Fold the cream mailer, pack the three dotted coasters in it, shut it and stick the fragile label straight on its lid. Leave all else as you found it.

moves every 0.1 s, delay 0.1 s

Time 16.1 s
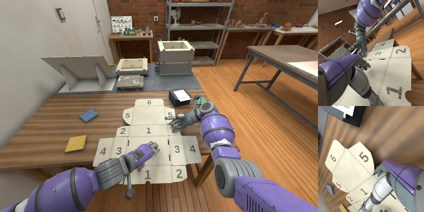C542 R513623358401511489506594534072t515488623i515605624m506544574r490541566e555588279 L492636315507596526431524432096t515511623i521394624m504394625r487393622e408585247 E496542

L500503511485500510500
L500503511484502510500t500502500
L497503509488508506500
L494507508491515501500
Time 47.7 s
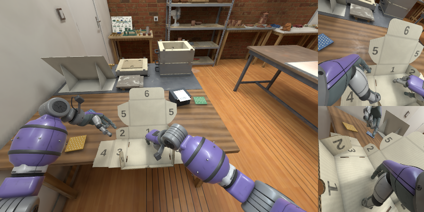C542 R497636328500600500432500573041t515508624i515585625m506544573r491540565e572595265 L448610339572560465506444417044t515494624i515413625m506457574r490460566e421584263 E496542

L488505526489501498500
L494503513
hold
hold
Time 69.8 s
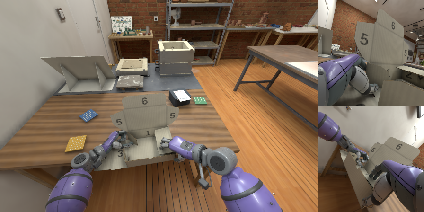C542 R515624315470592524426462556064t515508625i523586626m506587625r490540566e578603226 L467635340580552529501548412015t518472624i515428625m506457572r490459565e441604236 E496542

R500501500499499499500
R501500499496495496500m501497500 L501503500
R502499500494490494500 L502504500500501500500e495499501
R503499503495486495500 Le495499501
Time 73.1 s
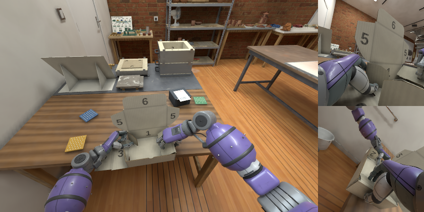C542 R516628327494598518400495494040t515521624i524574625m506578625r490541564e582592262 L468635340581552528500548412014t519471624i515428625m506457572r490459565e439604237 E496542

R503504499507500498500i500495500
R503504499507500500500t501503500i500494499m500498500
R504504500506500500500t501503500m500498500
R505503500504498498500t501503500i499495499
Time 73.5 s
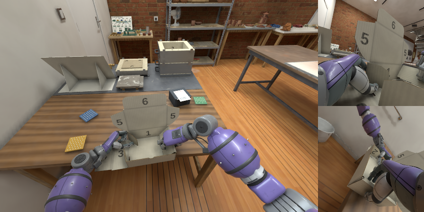C542 R517629327495596528400497493034t515524623i524572625m506575625r490541563e584593259 L468635340581552528500548412014t519471624i515428625m506457572r490459565e439604237 E496542

R505502501502496496500t500504500m500498500 Lt496504500i500501500
R504501501501496494500i500495500
R504500501500496494500m500498500
R503500500500497496500t500502500i500494500m500498500
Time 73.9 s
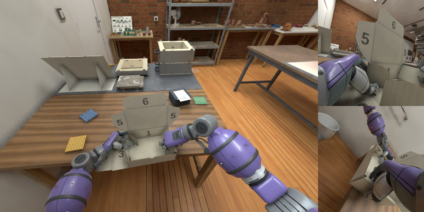C542 R519629327500595530401504488029t515528624i524571626m506573625r490541563e584592261 L468635340581552528500548412014t520472624i515429625m506457572r490459565e439604237 E496542

R502501500500498500500t500502500i499493499m500498500 Lt495508501i500499500m500499502r500500501
R502500500499499507500t500503500m500498500 Lt494515501i500494500
R503500500497500514500t500503499i500493499m500498500 Lt493517501i500494500
R504501501497500518500t500505499m500497500 Lt492518500
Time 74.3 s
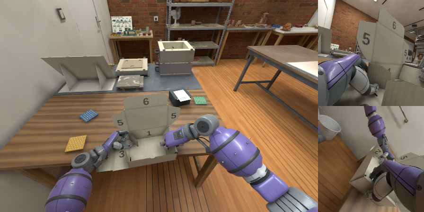C542 R519629327491596528401495486026t515529624i523569626m506570625r490541563e586592259 L468635340581552529500548412020t520475624i515424625m506456574r490459565e439604237 E496542

R504501501497500519500t501506499i500493499r500500499 Lt491518500
R503501501497500518500t501507498i499492498m500497499 L500504499t490519500
R502501501498500517500t501508498i499491498m500497499 Lt489519500
R501501501499500511500t501509498i499491498m500496499 Lt488520500
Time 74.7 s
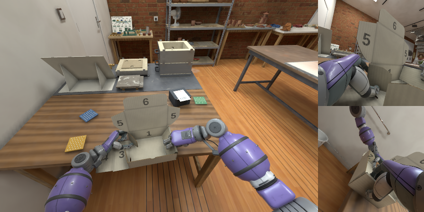C542 R520630327465591525406468487021t515531623i524566625m506567624r490541562e586594255 L468635340581551529501548412025t519479623i515423625m506456574r490459566e439604237 E496542

Rt502510498r500501499 Lt487520500
Rt502511497i499492498m500497499 Lt487521500
R498500500500500499500t502512497i498492498m500496499 Lt486521499
R497500500500500494500t502514496i498492498m500496499r500500499 Lt485522499
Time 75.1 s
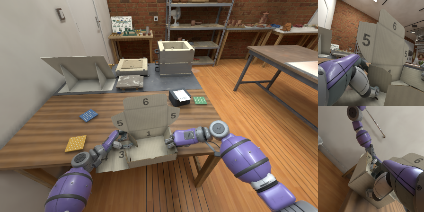C542 R520630327463590524407465487016t515533623i524563625m506565624r490541561e586594254 L468634340581551529501548412026t518480624i515423625m506456574r490459566e439604237 E496542

R496500500500500489500t502514496i499492498m500495499
R496500500500500487500t503516495i499491497r500500499 Lt484522499
R496501500500499486500t503518494i499490497m500495498 Lt484523498
R496502500500499485500t503520493i498489497m500495498r500500499 Lt483524498
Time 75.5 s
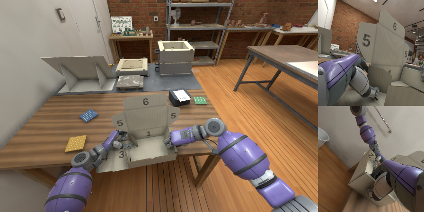C542 R520630327479595525403482487015t515532623i524562625m506563623r490541560e586592258 L468634341581551529501548412027t518481624i515423625m506456574r490459566e439604237 E496542

R496502500500500486500t503521493 Lt483524497
R497504501496500489500t502523492
R499507502492499493500t503524491i499489497r500500499 Lt482524496
R500509502490499494500t503526490m500496500
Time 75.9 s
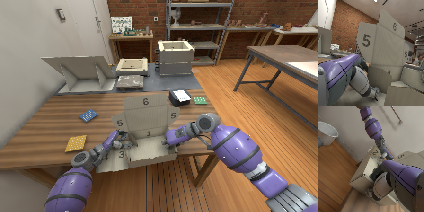C542 R519630328493598520401496486015t516532624i523562625m506562622r490541560e584590264 L468634341581551529501548412027t517481624i515423625m506456574r490459566e439604237 E496542

R500510502490500494500t503527489i499488496m499495499
R501510501494500495500 Lt483522496
R501510501497500497500i498486495m499491497r500501499 Lt483520496
Rt503528488i498485495 Lt483518497
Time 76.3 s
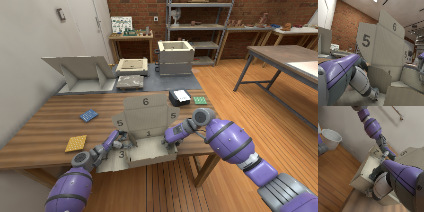C542 R519630328497599511401499486015t516532624i524561625m506562623r490542559e582589268 L468634341581551529501548412028t516483623i515423625m506456574r490459566e439604237 E496542

Rt503529488 Lt484516497
Rt503530487i498484495m500490496r500500499 Lt484514497
R501509500501500498500t503529488i497485495m500491497 Lt484513497
R501508499504500497500t502522491i498489496m500494498r500501498 Lt485511498
R501506498507500497500t501517495i498492498m500497500 Lt484511498
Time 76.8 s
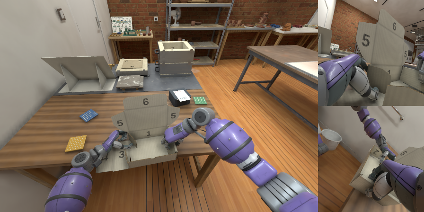C542 R519630328497599513401499487015t516532624i523561625m506562623r490542557e582589267 L468634340581551528501547412027t516481622i515423625m506456574r490459566e439604237 E496542

R500505499508499497500t501513496i499493499m500499500
R500503499509499497500t500510497i500495499
R500502499509500498500t500509497i500495499m500501500
R500501499507500498500t500507498i500496499
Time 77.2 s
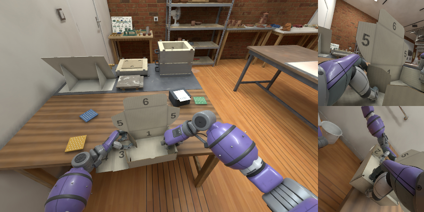C542 R519630327500597525401503486017t516530624i523562625m506562624r490543556e585590263 L468634340581551528501547412026t516481621i515423625m506456574r490459566e439604237 E496542

Rt500507498i500497499m500502500
Rt500506499m500502501r500499501
Rt500505499 Lt483511499
Rr500499502
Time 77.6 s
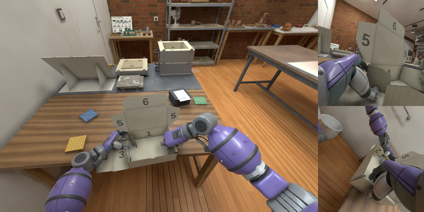C542 R519629327501596529401505486019t515530624i524562625m506565625r490542558e586591262 L468634340581551528501547412026t516481621i515423625m506456574r490459566e439604237 E496542

Lt483511498
Rt501517495i499491498m500495498r500499502
Rt503530488i498485495m499488495r500500501
Rt505538481i497480492m499485493r500500499
Ri496479492r500501498
R500502500500500505500t505538481i496479492m500487494
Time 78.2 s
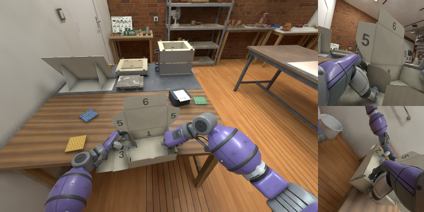C542 R519629327501596529401505486014t516532624i524561625m506561623r490542558e585591262 L468634340581551528501547412026t516481620i515423625m506456574r490459566e439604237 E496542

R501502500499500512500e502505488
R502501501498500517500r500501499
R502502501497500519500 Lt484512499
R502502501497500518500
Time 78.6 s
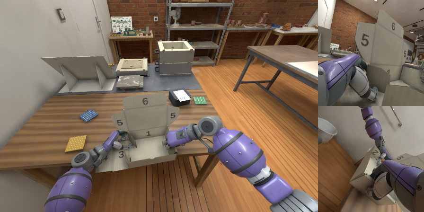C542 R520630327483595527402486487009t516536623i524559625m506560623r490543556e587592257 L468634340581551528501547412026t515480620i515423625m506456574r490459566e439604237 E496542

R501501501497500518500t505531484m499488494
R499500502499500514500t505530485i496481492m499486494
Lt486512500
R497499501500500502500
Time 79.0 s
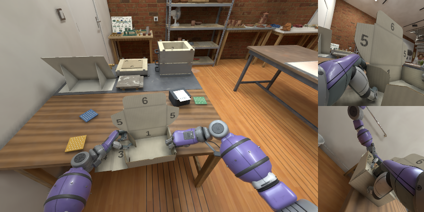C542 R520630327463590524407465487004t514539622i519557624m506560624r490543556e586594254 L467634340581552528500547412026t514480620i515423625m506456574r490459566e438604237 E496542

hold
R497500501500500496500 Lt487512499
R496500501500500491500
R496500502500500487500
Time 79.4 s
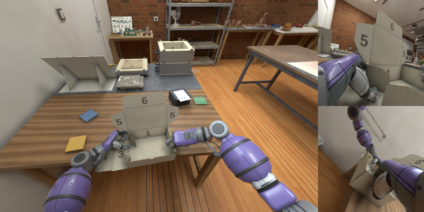C542 R520630327467591524406469487004t513539622i517556624m506559624r490543556e587593256 L467634340581552528500547412026t514480620i515423625m506456574r490459566e438604237 E496542

R496500502501500486500 Lt488513500
R496501501501500486500
R496501501500500486500
R497503502497500489500t507532483i503481491 Lt489513500
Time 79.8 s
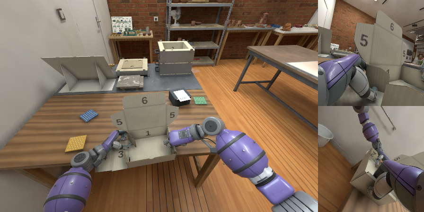C542 R520630327486596525402489486003t513538623i517555624m506557623r490543556e587591260 L468634340581552528500547412026t515480620i515423625m506456574r490459566e438604237 E496542

R498505502493500493500
R499507503490499494500
R499509503490499494500
R500510503492500496500 Lt490513500
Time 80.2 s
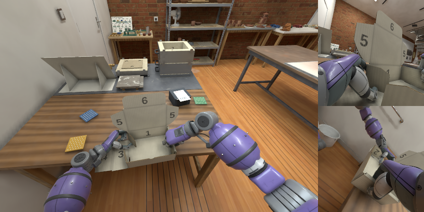C542 R519630328496599515401498486003t513537623i516555624m506556622r490543556e583589267 L468634340581552528500547412026t515480620i515423625m506456574r490459566e439604237 E496542

Rt506534482i504484493m499490495
hold
hold
hold
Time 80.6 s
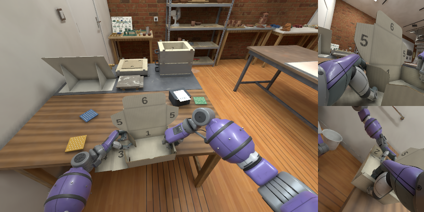C542 R519630328498599511401499486003t515538622i526555624m505556622r490543556e582589268 L468634340581552528500548412026t515480620i515423625m506456574r490459566e439604237 E496542

R501511500t505531485i494486494m501491496 Lt491513500
R501512500498500498500t503523490i494490496m501494498r500500499
R501513500497500498500t502517494i496493497m501497500
R501515500497500499500t502513496i498494498m500499501
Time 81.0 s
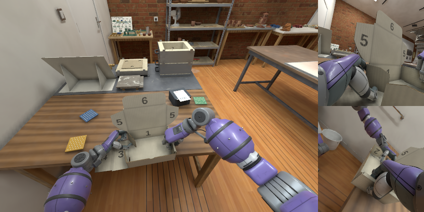C542 R520631328499600510401500487004t514538622i523556625m506557622r490543555e582589269 L468634340581552528500548412025t515480620i515423625m506456574r490459566e439604237 E496542

R501514501497500499500t502510497i499495498m499500500
R502514501t502509497m500501500
Rt502508498i499497499r500500501 Lt491514501
R502514501497500499500t502507498m500501500
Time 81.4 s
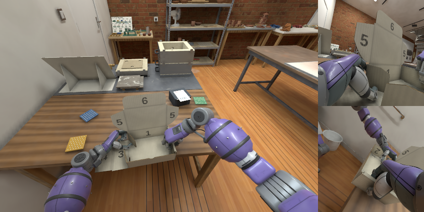C542 R519631328498600509401500486006t514536623i523556624m506558623r490543554e582589269 L468634340581552528500548412025t515480620i515423625m506456574r490459566e439604238 E496542

Rt501506499i500498500m500501501 Lt492514501
Rm500502501
Rt501506499
Ri500499499r500500502
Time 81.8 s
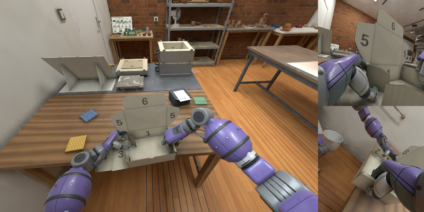C542 R519632328498600509401500486008t514535624i524556625m506560624r490543553e581589269 L468634341581552528500548412026t515480620i515423625m506456574r490459566e439604237 E496542

Rt501506498
Rr500500503
hold
Rt501505499 Le489498499
Lt492514500e478495498
Le476493500
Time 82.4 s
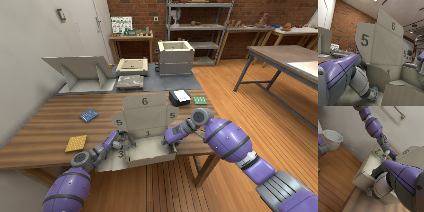C542 R519632328498600510401500486008t515535624i524556624m506560624r490543554e582589269 L468634340581552528500548412026t515480620i515423625m506456574r490459566e434602237 E496542

Le478492501
Lt493514501e480491503
Rr500499503 Le481491504
Le483491504
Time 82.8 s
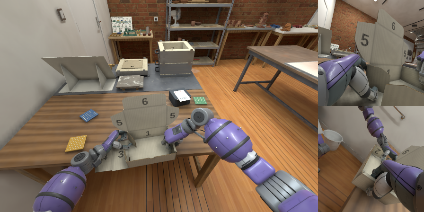C542 R519632328498600509401500486008t515535624i524556624m506560624r490543554e582589269 L468634341581552528500548412026t515480620i515423625m506456574r490459566e424598238 E496542

R503512500 Le487492504
hold
hold
hold
